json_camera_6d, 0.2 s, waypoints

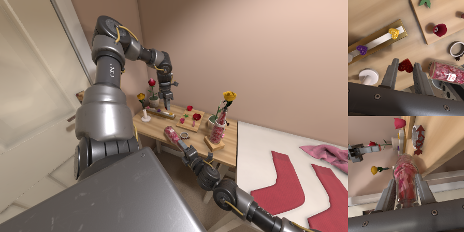R 39 156 625, -47 -43 77, 22 79 57, 37. L -45 -59 761, 5 79 61, 46 52 -72, 28. Base. Head 54 39. Camera 567, 0 -78 -63
{"right": {"position": [0.039, 0.156, 0.625], "rotation": [0.855, -0.436, 0.283, 0.215, 0.793, 0.570], "gripper": 0.037}, "left": {"position": [-0.045, -0.059, 0.761], "rotation": [0.888, -0.316, 0.334, 0.457, 0.524, -0.719], "gripper": 0.028}, "base": [0.000, 0.000, 0.000], "head": [0.942, 0.683]}

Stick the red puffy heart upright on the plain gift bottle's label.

{"right": {"position": [0.039, 0.156, 0.625], "rotation": [0.854, -0.437, 0.284, 0.219, 0.795, 0.565], "gripper": 0.027}, "left": {"position": [-0.031, -0.025, 0.730], "rotation": [0.645, -0.487, 0.589, 0.763, 0.363, -0.536], "gripper": 0.025}, "base": [0.000, 0.000, -0.001], "head": [0.942, 0.683]}
